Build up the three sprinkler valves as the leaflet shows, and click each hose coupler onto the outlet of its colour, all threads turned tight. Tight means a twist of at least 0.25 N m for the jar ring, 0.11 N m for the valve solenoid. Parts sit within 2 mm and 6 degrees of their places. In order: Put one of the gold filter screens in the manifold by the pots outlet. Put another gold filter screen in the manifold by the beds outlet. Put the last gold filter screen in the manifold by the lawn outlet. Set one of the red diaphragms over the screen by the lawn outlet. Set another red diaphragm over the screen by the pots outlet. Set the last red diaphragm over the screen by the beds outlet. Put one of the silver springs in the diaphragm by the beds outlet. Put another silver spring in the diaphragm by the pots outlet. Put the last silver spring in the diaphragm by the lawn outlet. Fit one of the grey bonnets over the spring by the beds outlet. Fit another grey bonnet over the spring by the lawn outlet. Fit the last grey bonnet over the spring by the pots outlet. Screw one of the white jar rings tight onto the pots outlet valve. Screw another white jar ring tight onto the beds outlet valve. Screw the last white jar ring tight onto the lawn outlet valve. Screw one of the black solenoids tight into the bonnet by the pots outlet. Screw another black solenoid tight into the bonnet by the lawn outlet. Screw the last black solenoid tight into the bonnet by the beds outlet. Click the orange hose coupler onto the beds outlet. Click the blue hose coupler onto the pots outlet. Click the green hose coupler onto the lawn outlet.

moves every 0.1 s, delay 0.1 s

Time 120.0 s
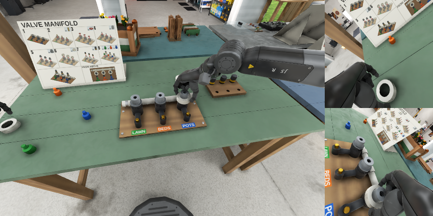C549 R522590346500600500422500563037t515511624i515582625m506543574r490540566l479539559e607533290 L349599319500600500520500402049t515497624i515410625m507457574r490460566l478461560e361552218 E494541

Rt500499500
R501499499500503500500t501510499i501489499m500500499r500500499l500500499
R501499499500516500500t502522497i503477497m500500497r500500497l501500498
R501499499500530500500t503532494i504468493l501500497
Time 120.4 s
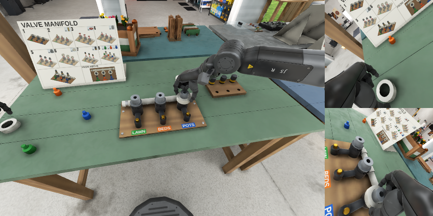C549 R522590346500600499428501569034t514513624i515580625m506543573r490540565l479539559e607532290 L349599319500600500520500402049t515497624i515410625m507457574r490460566l478461560e361552218 E494541

R501499498500540500500m500500497r500500497e491491505
R501499499501545500500t506533493i502468492m500500497r500500497l501500497
R501499499501543501500m500500497r500500497
R501499499500537500500t509532492m500500497r500500497l500500498
